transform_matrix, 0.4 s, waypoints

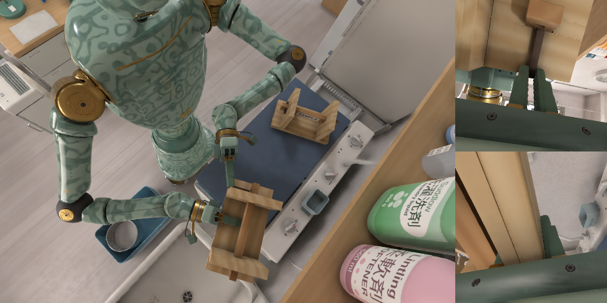R 583 -172 1084, 89 45 0, 0 1 -100, 26. L 477 -116 1161, 73 -69 -1, 1 -1 100, 9. Base. Camera 501 -222 1776, -15 26 -95, 73 68 7
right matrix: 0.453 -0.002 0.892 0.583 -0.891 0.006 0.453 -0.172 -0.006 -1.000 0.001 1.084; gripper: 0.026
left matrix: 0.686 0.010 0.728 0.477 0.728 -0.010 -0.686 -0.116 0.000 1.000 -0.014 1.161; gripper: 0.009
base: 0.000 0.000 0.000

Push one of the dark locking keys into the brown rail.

right matrix: 0.453 0.005 0.891 0.583 -0.891 0.006 0.453 -0.172 -0.003 -1.000 0.007 1.086; gripper: 0.016
left matrix: 0.686 0.010 0.728 0.479 0.728 -0.010 -0.686 -0.117 0.000 1.000 -0.014 1.159; gripper: 0.000
